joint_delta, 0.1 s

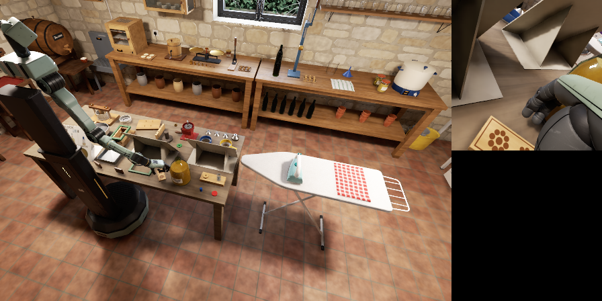R joints 99 18 61 32 -54 -58, 97 -572 53, 1 -1 -100, 59 -81 1, 79, tips 20 7 149, 30 105 150, 8 106 150, -13 48 80. Torso joints 806. Base. Camera -851 -1315 1447, 68 15 -72, 24 -97 3

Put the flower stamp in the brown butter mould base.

R500501497501502498500i500499500m500499500r500500500 B500500500
